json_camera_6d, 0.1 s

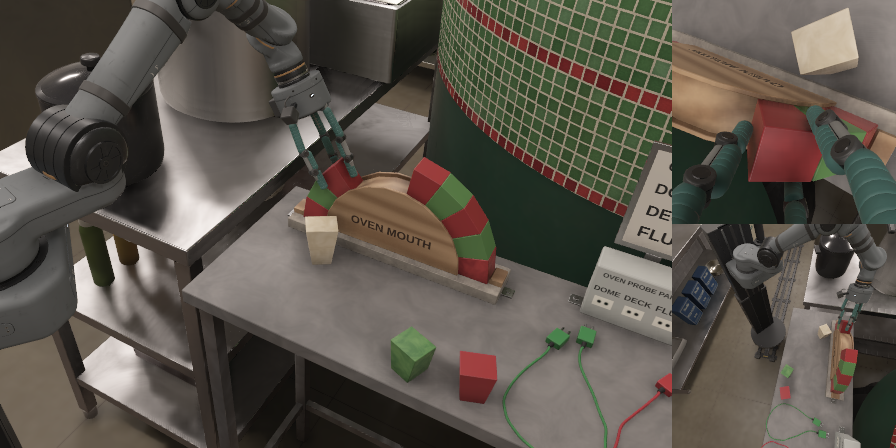R 2 -101 1227, 40 84 36, -81 51 -28, 58. Base. Camera 819, 3 -79 -62
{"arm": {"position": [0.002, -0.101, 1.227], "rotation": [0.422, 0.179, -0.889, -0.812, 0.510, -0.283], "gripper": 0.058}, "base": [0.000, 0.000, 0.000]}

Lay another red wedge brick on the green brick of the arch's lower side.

{"arm": {"position": [0.003, -0.101, 1.226], "rotation": [0.429, 0.177, -0.886, -0.807, 0.515, -0.288], "gripper": 0.074}, "base": [0.000, 0.000, 0.000]}
